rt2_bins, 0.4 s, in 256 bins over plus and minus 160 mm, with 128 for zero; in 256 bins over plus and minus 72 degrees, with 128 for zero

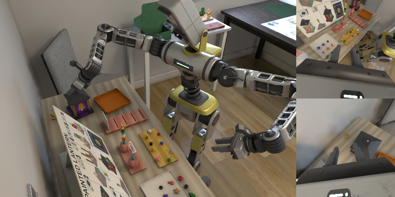R 525 -399 239, 38 -60 -71, -84 -54 0, 44. L 364 357 261, 17 -80 -58, -98 -20 -1, 32. Base. Camera 983 580 1003, -56 -53 -64, -68 74 -1

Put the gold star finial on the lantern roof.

0 109 97 128 128 128 120 153 128 128 128 128 128 128 182 122 128 136
